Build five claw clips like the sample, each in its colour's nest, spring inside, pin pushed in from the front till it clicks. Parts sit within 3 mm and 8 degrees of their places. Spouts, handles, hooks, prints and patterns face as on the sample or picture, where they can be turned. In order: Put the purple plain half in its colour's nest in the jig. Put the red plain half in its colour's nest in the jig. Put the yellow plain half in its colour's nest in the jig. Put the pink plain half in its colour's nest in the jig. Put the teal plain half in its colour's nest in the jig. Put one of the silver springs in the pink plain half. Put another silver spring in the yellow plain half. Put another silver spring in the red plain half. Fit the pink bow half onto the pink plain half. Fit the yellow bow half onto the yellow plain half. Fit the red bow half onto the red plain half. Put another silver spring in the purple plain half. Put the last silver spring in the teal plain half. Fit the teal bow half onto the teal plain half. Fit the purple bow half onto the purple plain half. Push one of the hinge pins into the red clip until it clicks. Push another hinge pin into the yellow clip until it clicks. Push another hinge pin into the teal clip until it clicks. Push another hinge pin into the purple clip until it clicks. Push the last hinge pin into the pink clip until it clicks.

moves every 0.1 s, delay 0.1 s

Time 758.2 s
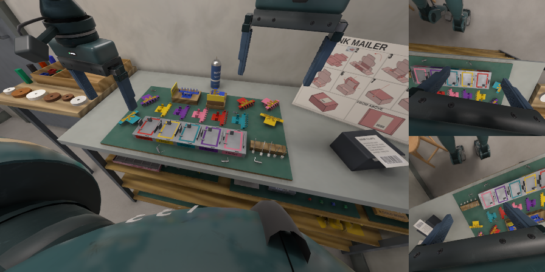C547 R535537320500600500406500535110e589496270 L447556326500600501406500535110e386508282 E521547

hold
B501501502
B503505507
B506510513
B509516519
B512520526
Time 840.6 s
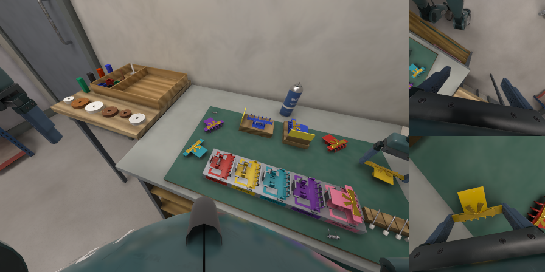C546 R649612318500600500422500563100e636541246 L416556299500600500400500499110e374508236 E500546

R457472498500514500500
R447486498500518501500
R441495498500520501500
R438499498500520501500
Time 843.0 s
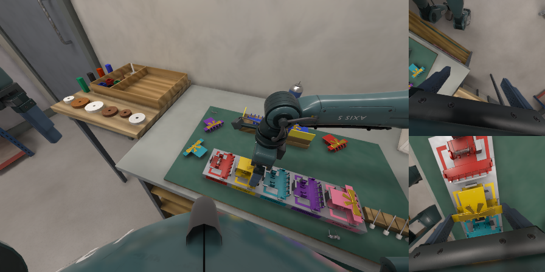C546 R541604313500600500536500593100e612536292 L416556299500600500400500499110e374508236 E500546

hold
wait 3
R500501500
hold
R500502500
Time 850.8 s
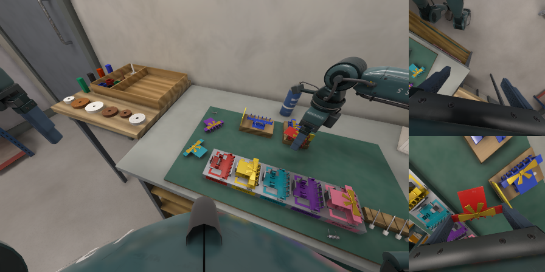C546 R578594334500600501569499572100e625534276 L416556299500600500400500499110e374508236 E500546

R443501487500489501500
R444500487500489501500
R443499487500488500500
R443500487500488500500
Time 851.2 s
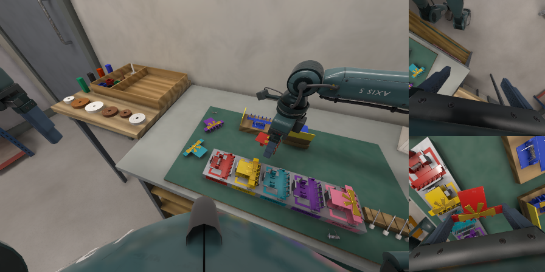C546 R550594328500600500554500584100e612531291 L416556299500600500400500499110e374508236 E500546

R445501487500489501500
R450502489500490501500e466497524
R459509491500492501500e468500520
R470517493500494500500
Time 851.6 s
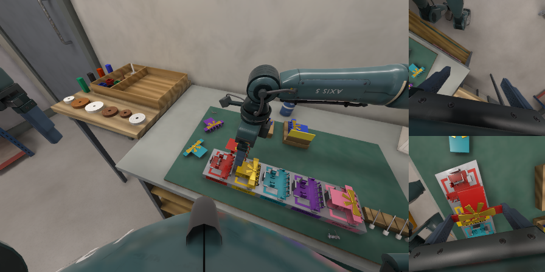C546 R530595323500600500541500591100e600530300 L416556299500600500400500499110e374508236 E500546

R483519496
R493515499
R498510500
R500506500
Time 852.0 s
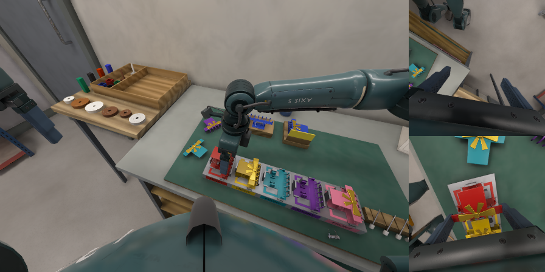C546 R521602321500600500537500593100e592534305 L416556299500600500400500499110e374508236 E500546

R501504500500499500500
R501504500
hold
R500502500
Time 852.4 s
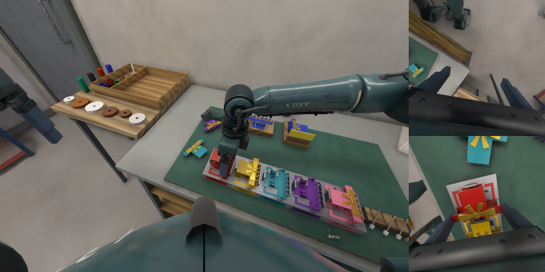C546 R521604321500600500536500593100e592535305 L416556299500600500400500499110e374508236 E500546

hold
hold
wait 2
R500500499500501499500
R500501499
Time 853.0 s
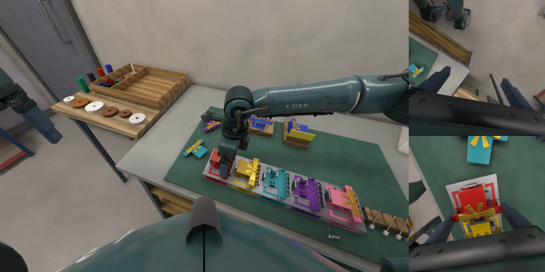C546 R521605321500600500536500593100e592535305 L416556299500600500400500499110e374508236 E500546

R500502500
R500502500
R500502500
R500502500
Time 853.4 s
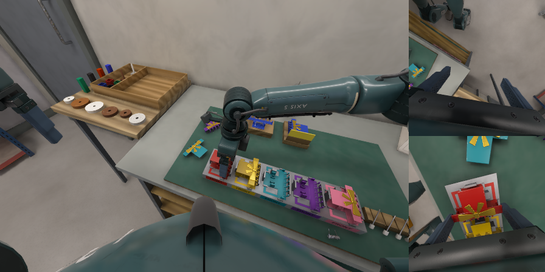C546 R521605321501600500537499593100e592535305 L416556299500600500400500499110e374508236 E500546

R500503500
R500503500
R500503500
R500503500
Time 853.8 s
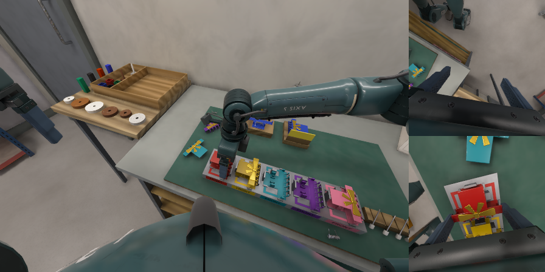C546 R521607321501600500537500593100e592536305 L416556299500600500400500499110e374508236 E500546

R500503500
R500503500
R500504500
R500503500
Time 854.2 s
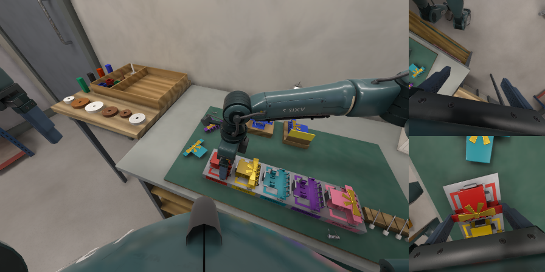C546 R521608321501600500537500593100e592536305 L416556299500600500400500499110e374508236 E500546

hold
hold
R500500500500500500510
R500500500500500500507
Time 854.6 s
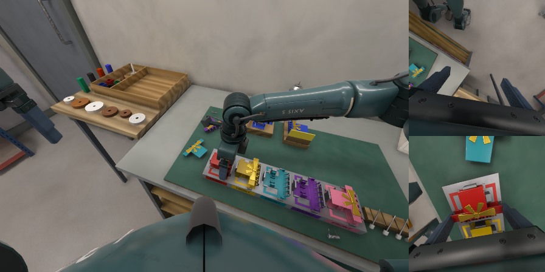C546 R521609321501600500537499593100e592537305 L416556299500600500400500499110e374508236 E500546

hold
hold
R500496500
R500490500
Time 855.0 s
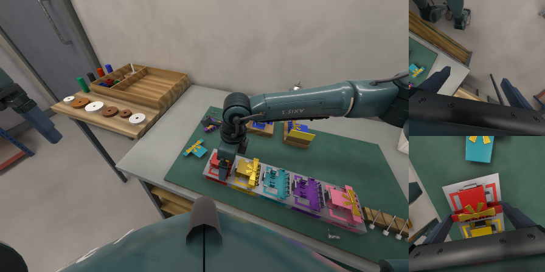C546 R521609321501600500537499593107e592537305 L416556299500600500400500499110e374508236 E500546

R500480500
R500470500
R500468500
R500475500
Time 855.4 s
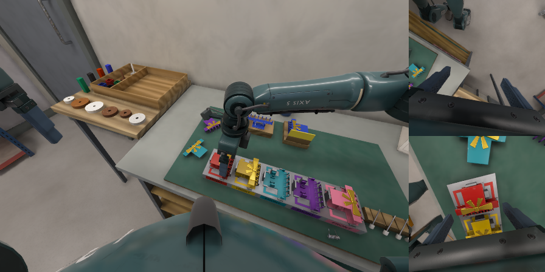C546 R521598321501600500537499593107e593531304 L416556299500600500400500499110e374508236 E500546

R500486500
R500494500
hold
hold
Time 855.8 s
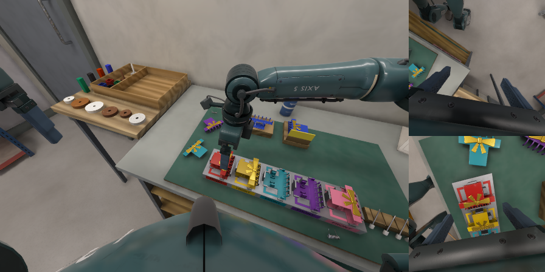C546 R521593321501600500537499593107e593530304 L416556299500600500400500499110e374508236 E500546

hold
B500500497
B500500488
B500500475
B500500461
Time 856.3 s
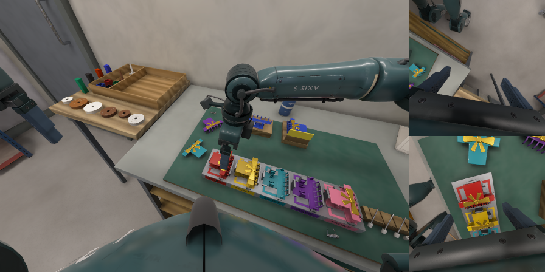C546 R521593321501600500537499593107e593530304 L416556299500600501400500499110e375508236 E500546

B500500449
B500501440
B500501433
B500500429
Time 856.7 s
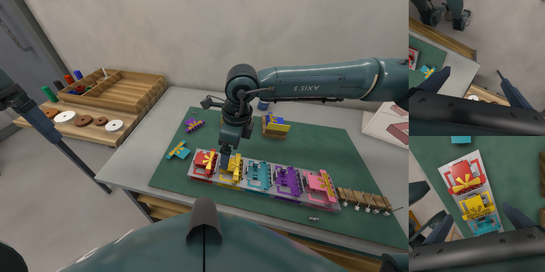C546 R521593321501600500537499593107e593530304 L416556299500600500400500499110e374508236 E500546

B500500426
B500501426
B500501429
B500500434
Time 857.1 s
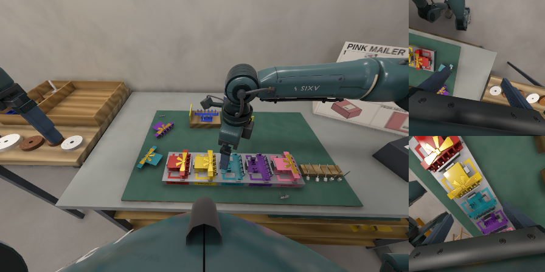C546 R521593321501600500537500593107e595530302 L416556299500600500400500499110e375508240 E500546

B500500442
B500500451
B500500463
B500500476
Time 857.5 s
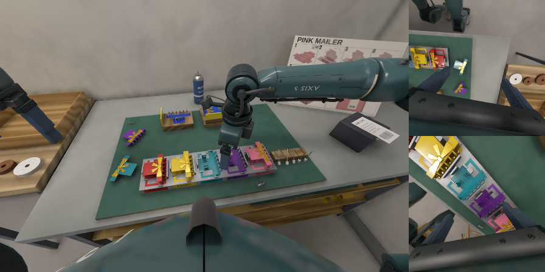C546 R521593321501600500537500593107e593530304 L415556299499600500400499499110e374508236 E500546

B500500489
hold
hold
hold
